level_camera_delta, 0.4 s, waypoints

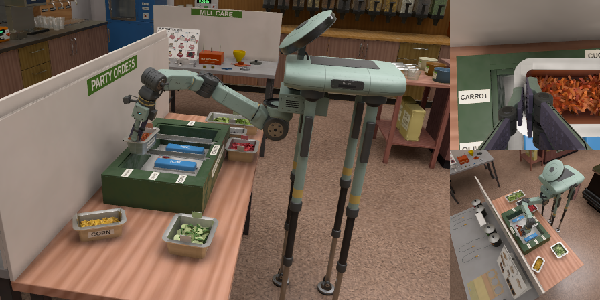R -315 597 1464, -33 94 11, 23 -4 97, 2. Base. Camera 829, 2 40 92, 100 -5 0

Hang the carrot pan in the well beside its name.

R498501451499492501498 B500500500
